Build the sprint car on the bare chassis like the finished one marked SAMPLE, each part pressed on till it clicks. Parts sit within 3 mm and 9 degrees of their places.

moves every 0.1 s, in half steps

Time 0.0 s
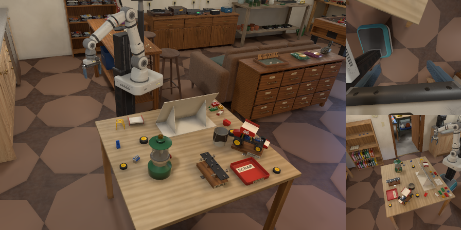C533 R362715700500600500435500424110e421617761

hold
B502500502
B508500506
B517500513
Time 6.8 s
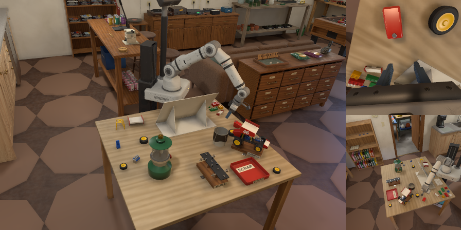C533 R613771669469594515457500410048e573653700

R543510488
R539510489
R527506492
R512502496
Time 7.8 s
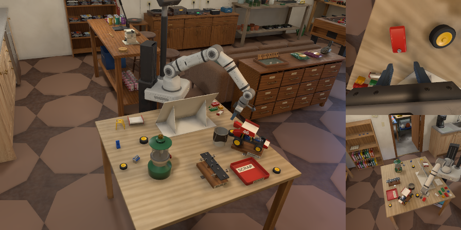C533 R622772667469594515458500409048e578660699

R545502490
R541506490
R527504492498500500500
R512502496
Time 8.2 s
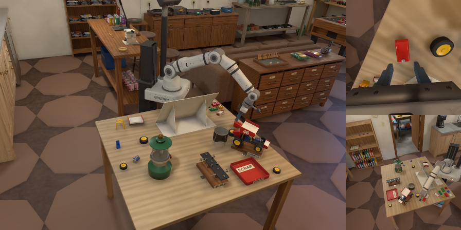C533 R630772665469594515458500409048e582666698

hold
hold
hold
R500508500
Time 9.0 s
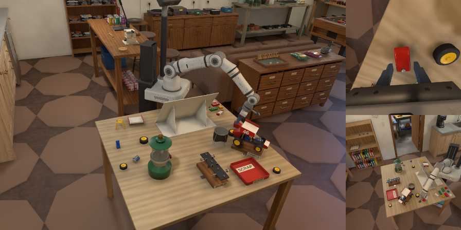C533 R630782665469594514458500409048e585671697

R500546500
R500532500500500498500
R500520500
R498510500
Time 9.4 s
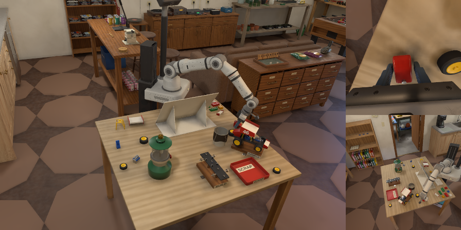C533 R630788665469594514458500409048e586675696

hold
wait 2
R500500500500500500460
R500500500500500500460
R500500500500500500460
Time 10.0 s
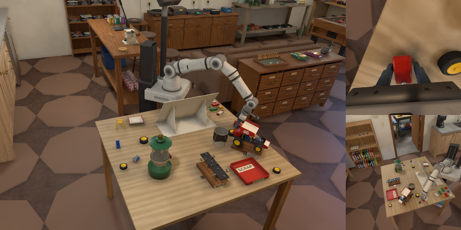C533 R630788665469594514458500409043e586676696

hold
R500498500500500500461
hold
hold
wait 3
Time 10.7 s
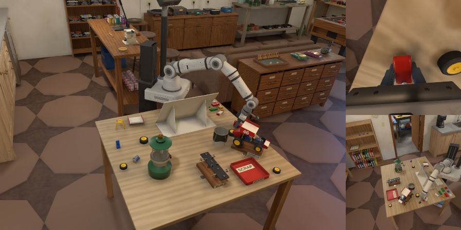C533 R630788665469594514458500409035e586676696

R500488500
R500474500
R498462500498508500500
R498458498496520503500
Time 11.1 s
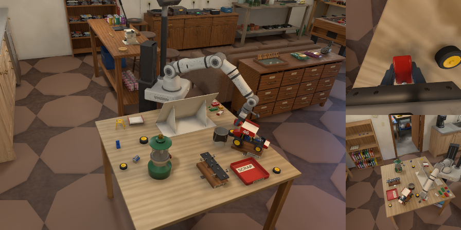C533 R630783665470594514454499411035e585673697

R495460493496530503500
R492464487494538503500
R490466483494540503500
R487466482492540503500
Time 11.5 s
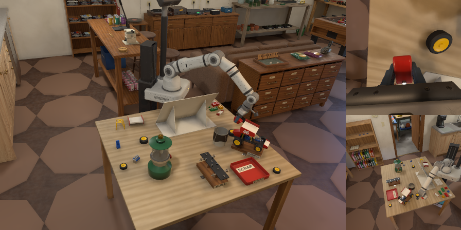C533 R629775662472594518433494426035e582668695

R487464478492540503500
R485464476492540503500
R484464472494540503500
R482464470494540503500
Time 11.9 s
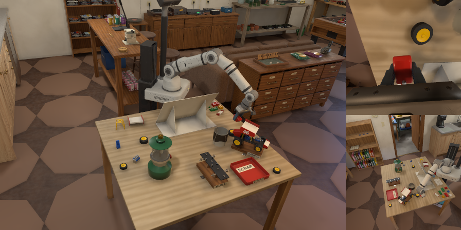C533 R626769658475595520417490446035e577664693

R481464468492540503500
R481464468493540505500
R481464468495540505500
R481464466494540503500
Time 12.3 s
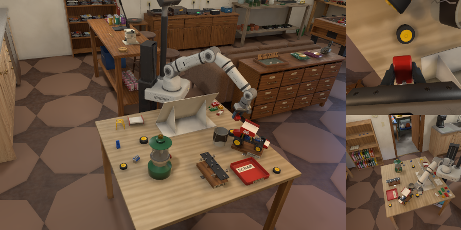C533 R622761650479595523404485476035e573661690

R479464467492540503500
R479464467492540503500
R479466465494540503500
R481466462494540503500
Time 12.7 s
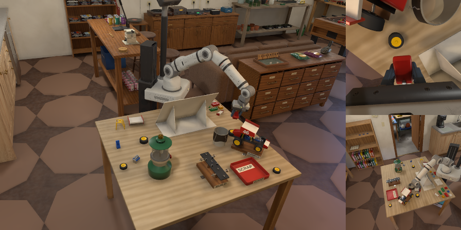C533 R617754643484596524402483505035e567657688

R481468462494540503500
R481470462494540501500
R478474459494540501500
R476476457494542501500
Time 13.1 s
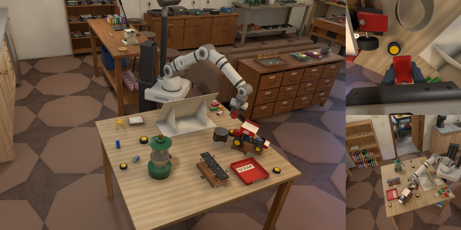C533 R613748635490597523407482533035e562655685

R478480455494542501500
R478482455492540501500
R477488451492540501500
R475490449492540499500
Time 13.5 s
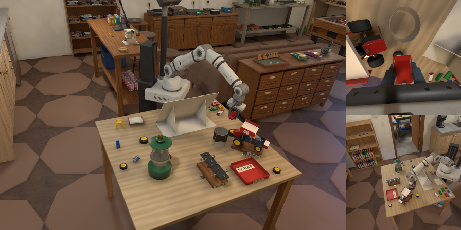C533 R608745625496598520421484560035e558654682

R474494447494540499500
R472496445494540499500
R472500445492540497500
R470500444492540497500
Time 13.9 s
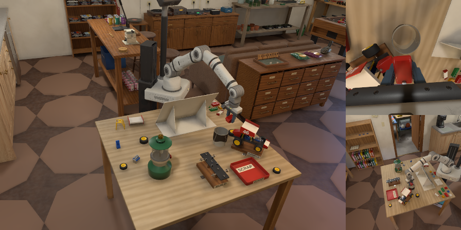C533 R603744614503599515441489580035e553655678

R470500446492540497500
R470502444492540497500
R468504446492540497500
R468504446494540497500
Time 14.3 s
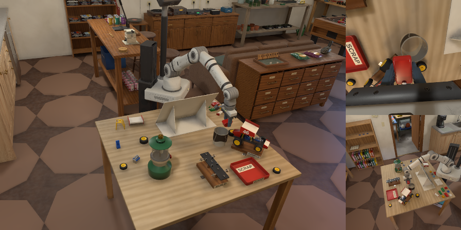C533 R596745603508599509467495594035e549655675

R467504448493540495500
R467504448493540495500
R467504450494540497500
R467502450494540497500
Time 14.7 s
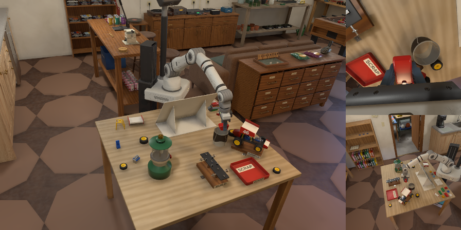C533 R589746592512599501495499600035e544657671

R465504450493540495500
R465502450493540495500
R463502449493540495500
R465504448493540495500
